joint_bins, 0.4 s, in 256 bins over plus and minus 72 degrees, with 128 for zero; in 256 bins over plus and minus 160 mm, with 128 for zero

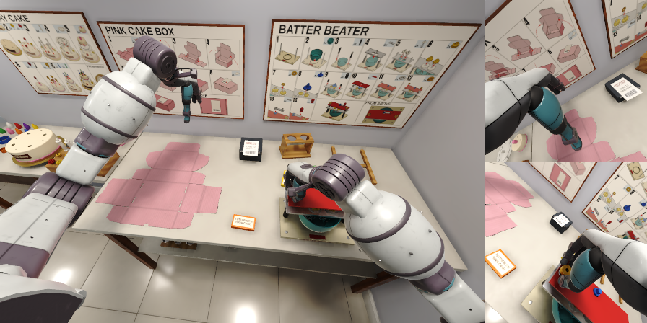R joints 26 38 -34 135 25 -91 36, 498 -122 195, 0 -2 -100, 97 26 0, 26, tips 22 33 153, 34 79 155, 9 80 155. L joints 53 39 -26 103 39 -92 28, 742 287 348, 0 0 -100, -100 0 0, 119, tips 21 13 152, 30 -130 154, 6 -130 154. Torso joints 568. Base. Camera 106 11 748, 68 8 -73, 12 -99 0

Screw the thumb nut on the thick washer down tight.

140 140 124 112 189 153 51 68 128 127 128 128 130 128 128 130 128 128 128 128 128 128 128 128 255 128 128 128 128 128 128 128 128 128 128 128 128 128
